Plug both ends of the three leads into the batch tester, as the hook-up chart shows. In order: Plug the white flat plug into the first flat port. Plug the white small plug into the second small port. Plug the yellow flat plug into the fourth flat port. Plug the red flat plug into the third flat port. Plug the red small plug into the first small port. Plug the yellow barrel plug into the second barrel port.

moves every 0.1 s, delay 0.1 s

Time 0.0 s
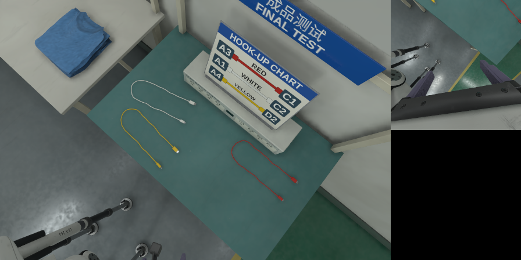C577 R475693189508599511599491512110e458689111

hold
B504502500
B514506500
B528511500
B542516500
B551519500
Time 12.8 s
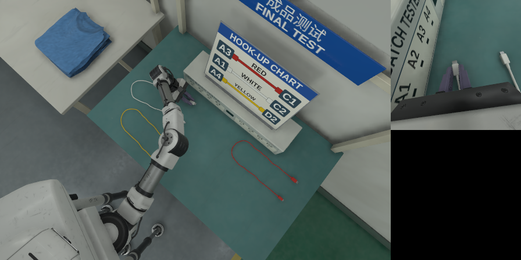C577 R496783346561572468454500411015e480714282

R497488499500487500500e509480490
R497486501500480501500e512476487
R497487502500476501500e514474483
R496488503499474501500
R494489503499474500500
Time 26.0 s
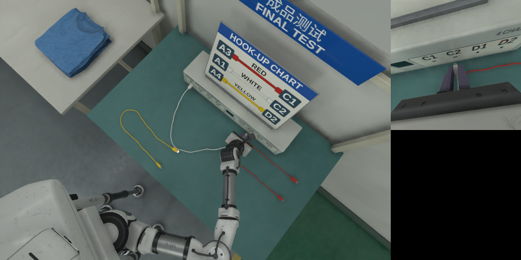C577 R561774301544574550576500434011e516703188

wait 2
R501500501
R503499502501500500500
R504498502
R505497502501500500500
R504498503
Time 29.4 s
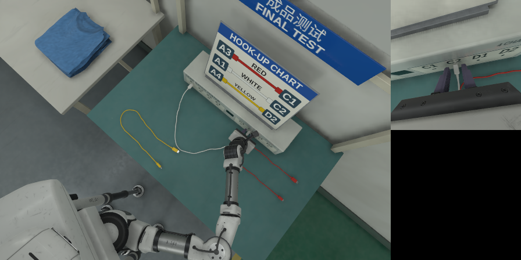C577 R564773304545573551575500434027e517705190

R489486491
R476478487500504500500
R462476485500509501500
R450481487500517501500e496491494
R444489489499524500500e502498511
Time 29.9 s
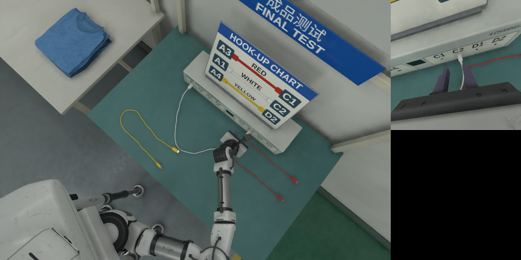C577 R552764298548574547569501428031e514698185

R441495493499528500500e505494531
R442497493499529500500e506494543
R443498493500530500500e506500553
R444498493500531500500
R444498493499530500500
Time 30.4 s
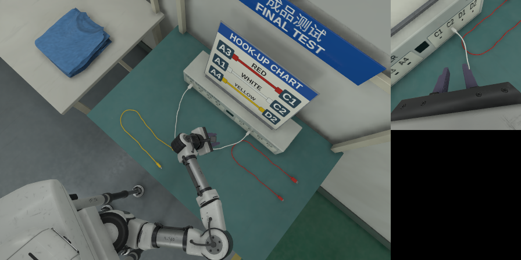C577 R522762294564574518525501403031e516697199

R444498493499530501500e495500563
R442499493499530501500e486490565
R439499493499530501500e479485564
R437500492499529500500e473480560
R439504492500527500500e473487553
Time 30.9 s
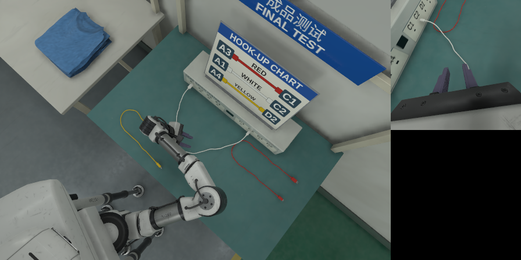C577 R491762290563576482472501404031e512694232

R453517491500520500500e483504540
R470529490500513501500e493517526
R487529492e500517513
R497520495e501510505
R501509498e501505501
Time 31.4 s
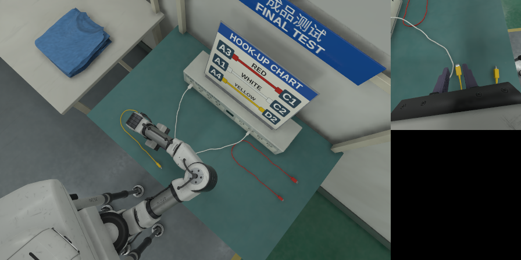C577 R474772286556576467449500414031e504696250

hold
hold
R500500500
hold
hold
R500500500500500500489
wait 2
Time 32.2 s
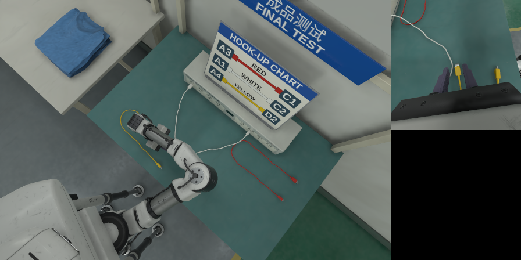C577 R474773286556576467449500414031e505696250

hold
hold
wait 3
R500503500
R501505499
R501508499500501501500e500500500
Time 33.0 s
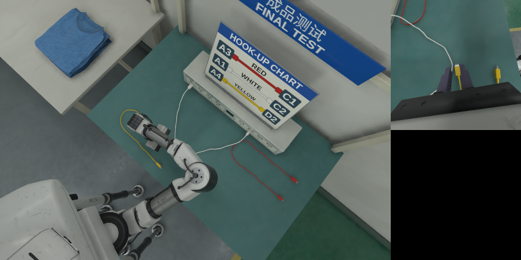C577 R474774286556576467449500414020e505697250

R502510499e499497500
R502511499500501501500e497495502
R501511499e497496503
R501510500e500501502
R501510500e501505502
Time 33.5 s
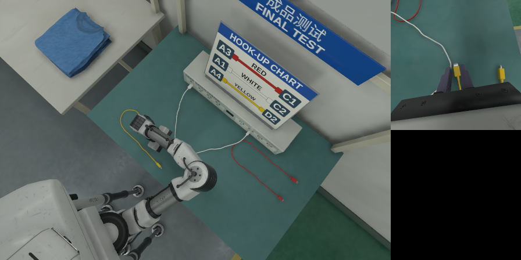C577 R475779285554577466447499415020e504696251

R500509500e501505502
R500507500e500503502
R500505500
R500503500
hold
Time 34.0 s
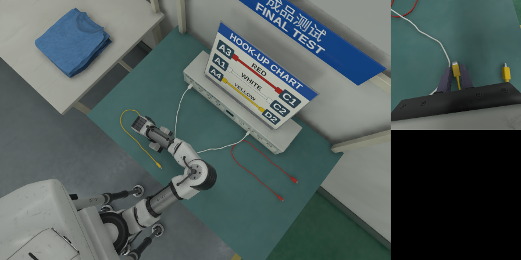C577 R475783285554577466447499415020e504698252

hold
R500500500501500500480
hold
hold
hold
hold
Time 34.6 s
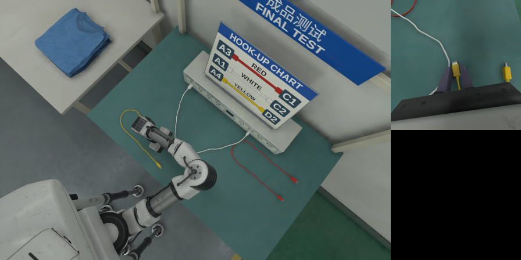C577 R475783285554577467447500415016e504698252

hold
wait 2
R502492502
R505483504500499500500
R511473510500491500500
R517469517499483500500
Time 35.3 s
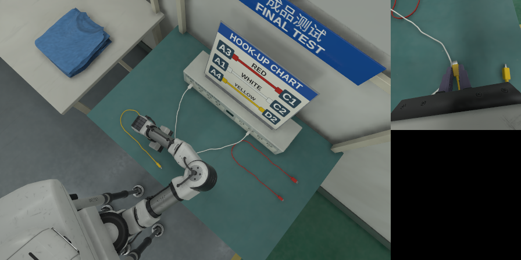C577 R476780286554577467448500415015e504696251

R523472522499477500500e500476481
R527480525500474500500e503482478
R527488527500472500500e512501476
R527495528500472500500e516511476
R526500527500472500500e518518474
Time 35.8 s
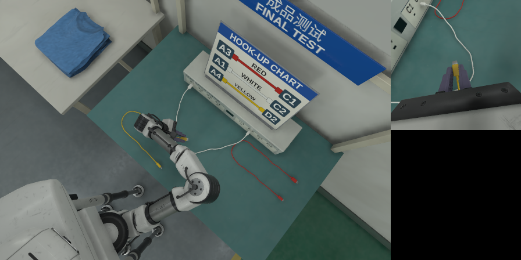C577 R488767298563577491487499401015e506688240

R525501527500472500500e517519473
R524502527501472500500e517524471
R524502527501472500500e515521469
R525503528501472501500e511514470
R526503529500472501500
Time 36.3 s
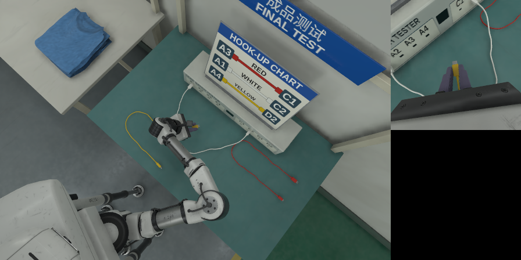C577 R502767312560577523536499407015e515698226

R528504530500472501500
R529506531501473501500
R529512531501482500500
R526517528501491500500
R518515521
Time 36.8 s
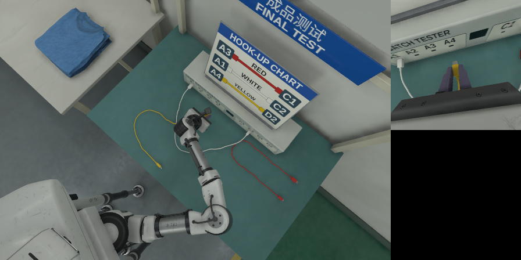C577 R517770327544577547574499432015e518704217

R512509513
R505503507
hold
hold
hold
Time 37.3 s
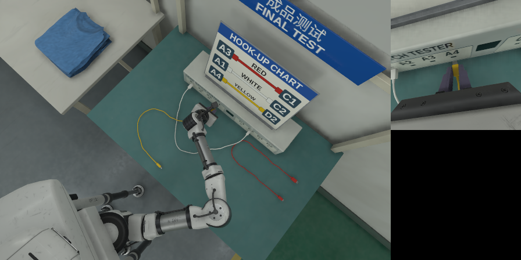C577 R523774334542577548575500434015e518708220

hold
R501500501
R502500503
R503500504500500501500
R503499504e499497503
R503499504
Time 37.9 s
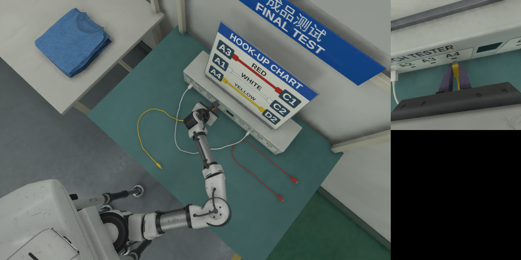C577 R524774335542577548575501434015e518708221

R502499504
R502500503
R503500503
R503500503
R504500504
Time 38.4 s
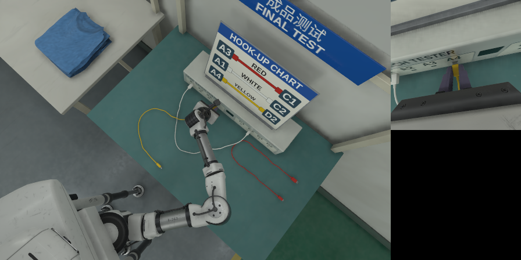C577 R525773337541577548575501434015e518708222

R505500505
R506500506
R506501507
R507501507
hold
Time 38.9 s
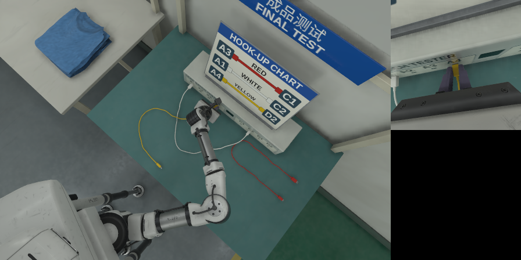C577 R526773338541578548575501434015e518708224

hold
R502500502
R501500501
R500500500
R499500499
hold
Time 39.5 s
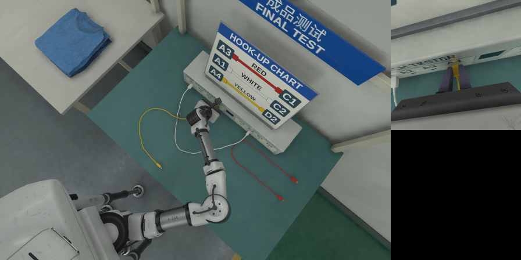C577 R526773338541577548575501434015e518708223

hold
R499500499500500500516
hold
hold
hold
hold
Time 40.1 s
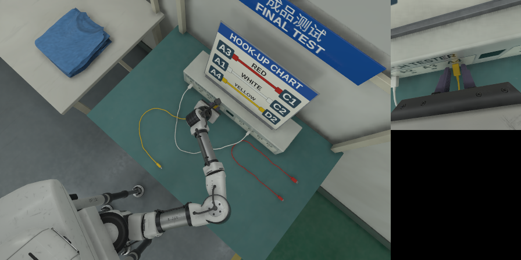C577 R526773338542577549575501434031e518708223

hold
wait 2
R497494496
R493485490
R492473479500501500500
R495466468500504500500e497473471
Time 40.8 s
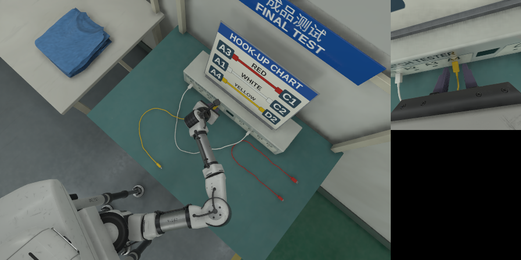C577 R524769335542577549575501434031e518706221

R513471459500511500500e497476466
R531481455500519500500e497483469
R545492455500525500500e498490476
R550497457500527499500e498494483
R551500458500528499500e499498487
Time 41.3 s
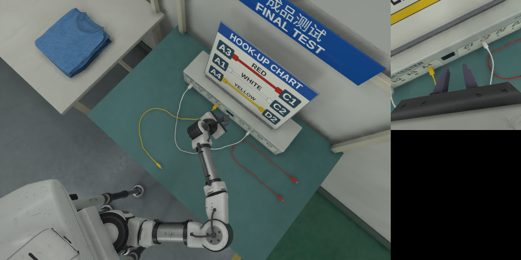C577 R537758313554577535553501415031e516696206

R550500458500529499500e499498492
R548500458499530499500e499498497
R546500459499530498500
R546500460499529499500
R546500459500529499500e502504505
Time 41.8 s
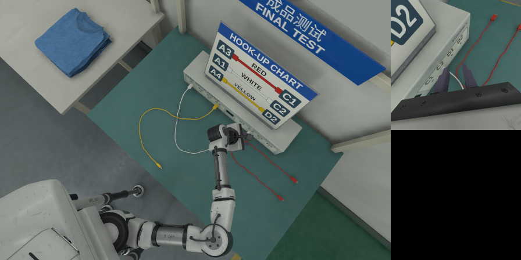C577 R562759291565576502502500400031e516696202

R546500458499529499500e502504506
R546500458499529498500e502506509
R546500458499528499500e503510511
R546500458499526499500e503511512
R546500459499522499500e503512512
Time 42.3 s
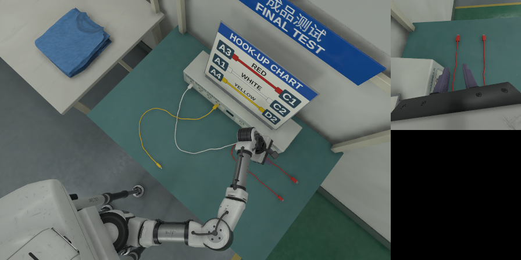C577 R587759268557575468452500413031e517699205

R547502461499518499500e502515511
R547512465500510499500e504519509
R546523472
R537532483
R527536493
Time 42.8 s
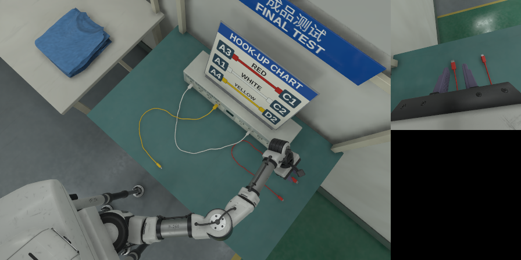C577 R611765250549575456433500425031e519709211

R516530499
R509519501
R504509502
hold
hold
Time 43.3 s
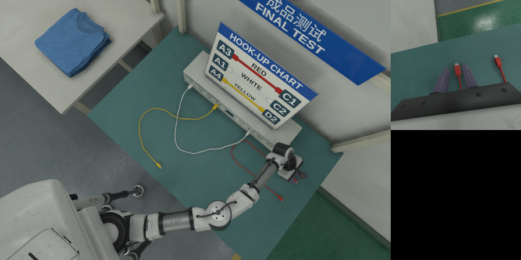C577 R617776249550575456434500425031e520719217

hold
hold
R501503499
R501506498500500501500
R501510497
R501512498501500501500
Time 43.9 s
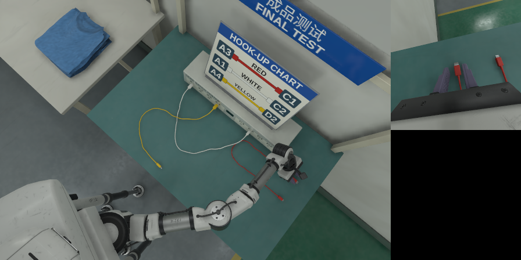C577 R618778248549575456434500425031e520720217

R501512498
R501510499
R501507500
R500504501
hold
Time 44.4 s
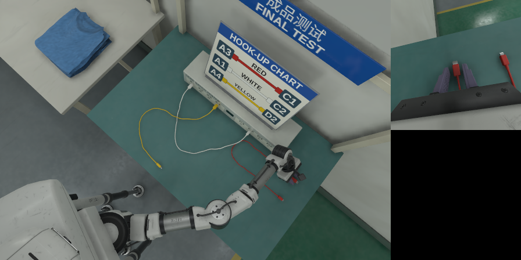C577 R618783248549576457434500425031e520723217

hold
R500501500500500500469
hold
hold
hold
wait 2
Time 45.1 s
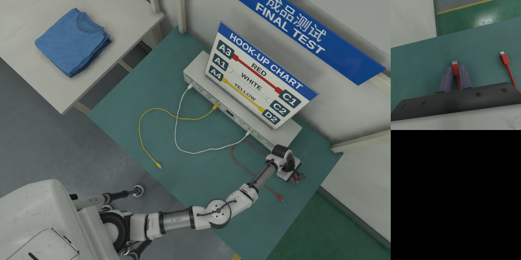C577 R618783248549576457434500425015e520723218

hold
hold
R495494499
R488485499e502483487
R479470500500498500500e501471475
R469461502500496501500e498464467
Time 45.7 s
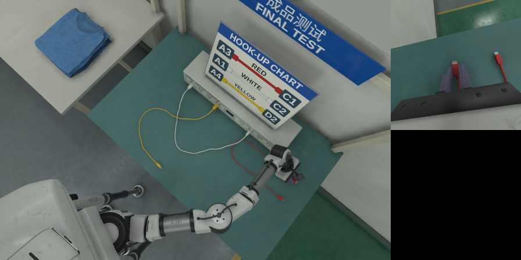C577 R615779248550575457434500425015e520720214

R460462510500490501500e495462463
R454468519500485501500e492464466
R450481529500481501500e492473474
R450492536500479501500e494482483
R450499541500477501500e495487489
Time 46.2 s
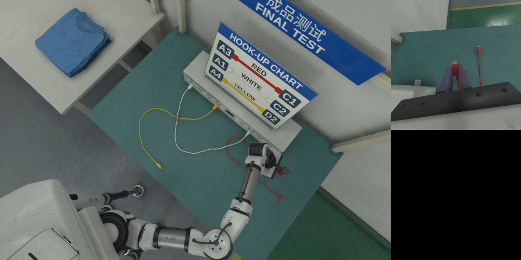C577 R592763257559575470455500411015e517702197

R450501543501476501500e496490493
R450501543501475501500e497493496
R449501543500474501500e498494499
R449501543500474500500e499495502
R449501543500474500500e500497505
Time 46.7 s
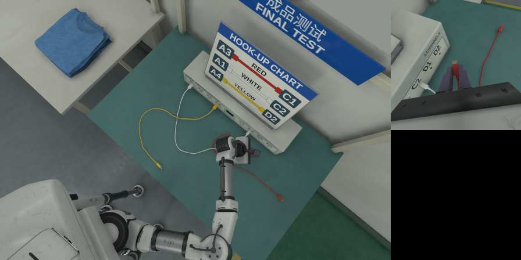C577 R565764279566575498498499400015e515697194

R449501543501474501500e501500507
R448501543501474501500e501500510
R448502542500475501500e501500514
R447501542500476500500e502501517
R447501541500477500500e502502520
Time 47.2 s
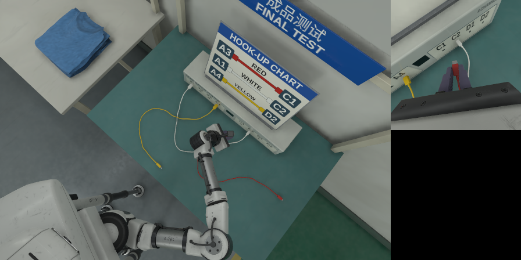C577 R538764302559576528543499410015e516696199

R447501541500478501500e502502524
R448502541500479501500e501503528
R449503541501482500500e500505533
R458508544501488500500e499509541
R471513547500494500500
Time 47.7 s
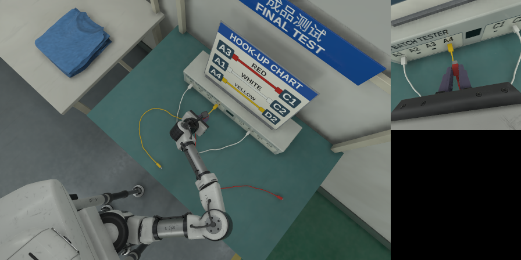C577 R510765324545575548573500431015e516697213

R494518543
R514519535
R520514523
R514507514
R508502506
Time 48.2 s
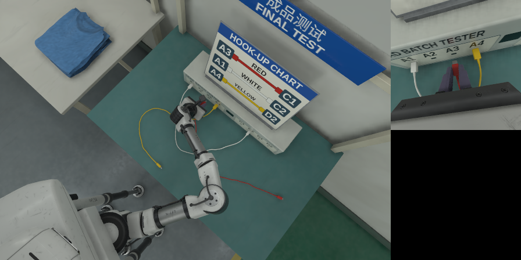C577 R511773342544576549575500434015e515705232

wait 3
R500500500
hold
hold
R501500501
R502500503501499500500
R503500504
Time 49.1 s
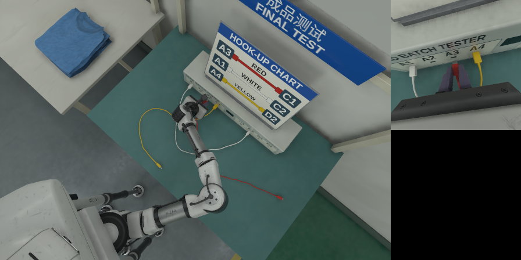C577 R513774344544575549575500433015e515706232

R503500504
R503500503
R503500503
R503500503
R503500504
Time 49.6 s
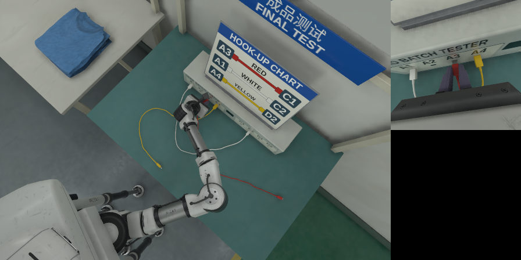C577 R514774345543575550575500434015e515707233

R504500504
R505500505
R506500506501500500500
R506500507
R507500508
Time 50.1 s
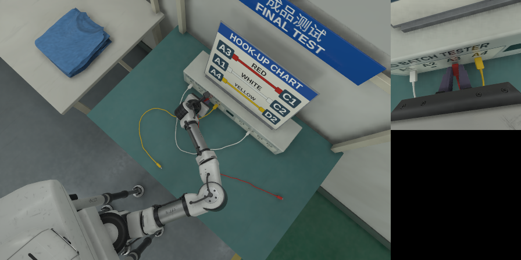C577 R515773346543576549575500434015e515707234

hold
hold
R503500503
R502500502e500498499
R500500500e500498499
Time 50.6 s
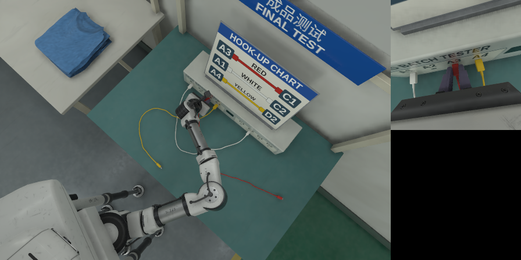C577 R515774347543576549575501434015e515708234

R499500499e500498499
hold
hold
R499500499500500500516
hold
hold
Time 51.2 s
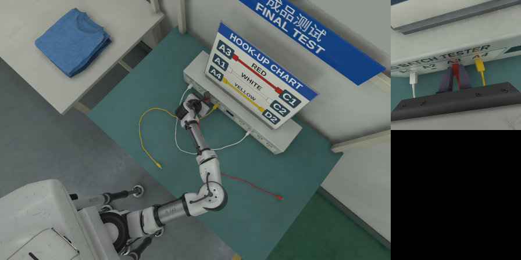C577 R515774347543575550575501434015e515707234

hold
hold
hold
R501500500
hold
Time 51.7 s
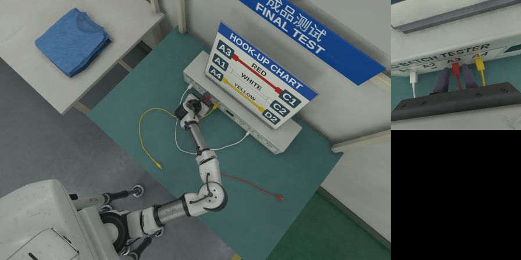C577 R515774347543575550575501434031e515707234

hold
R499499499500500500497
R497493496
R496486489
R501479474500501500500
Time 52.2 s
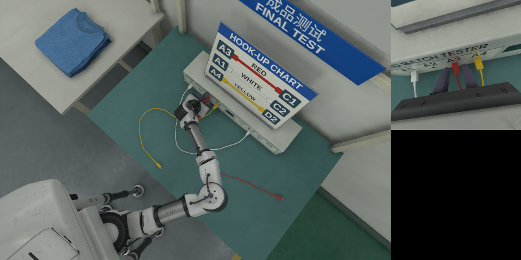C577 R515772346543575550575501434031e515706233

R509476460500502500500
R523483452500507500500e504482455
R534493449500513500500e502487458
R540499448500516500500e501493459
R541500448500518500500e500495461
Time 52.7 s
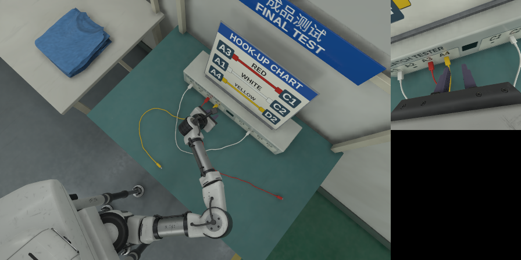C577 R527764320551574543564501423028e517698210

R541500447500519499500e498495466
R541500447500520499500e497496468
R541501447500521499500e496496471
R541501447500521499500
R540500447500521499500e497505473
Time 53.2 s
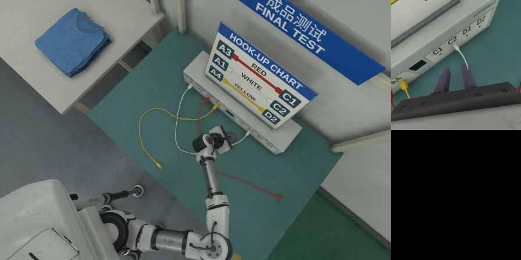C577 R546764295563574525535501407028e515696196

R540500447500522499500e499515473
R539501447499522499500e499514476
R539501447499521499500e497507480
R539500447499520498500e495500483
R539500447500520498500
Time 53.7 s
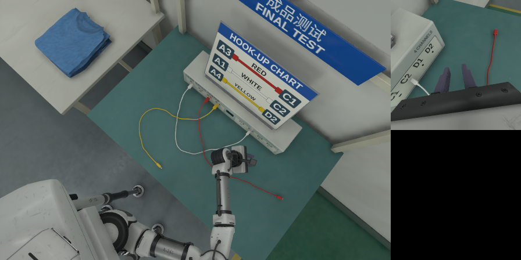C577 R567764266568573498497500400028e514700182

R538500447499520499500
R538502447499519499500
R538506449499517499500e498505491
R537511453500514499500e499508492
R532520463500509499500e501513495
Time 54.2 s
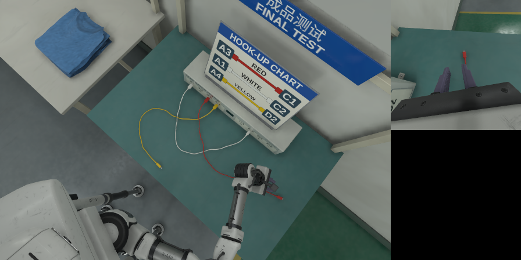C577 R588766239565572475464500407028e512702175

R526527474
R517525486499501500500
R509517494
R503508498
hold
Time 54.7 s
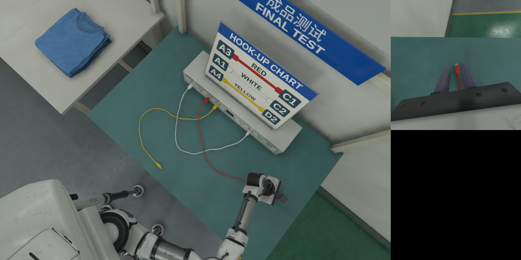C577 R598777228563571470458499409028e513710173

hold
R500500501
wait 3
R502504499
R504508498501500500500
R504511498
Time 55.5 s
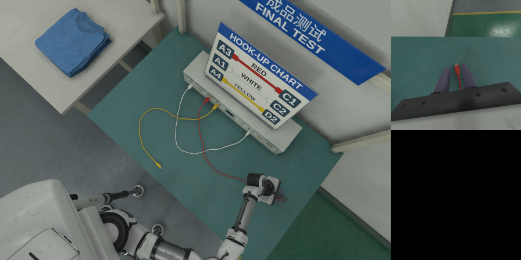C577 R598778228564571471459499409028e513710173

R502511498
R501510499
R500507500
hold
hold
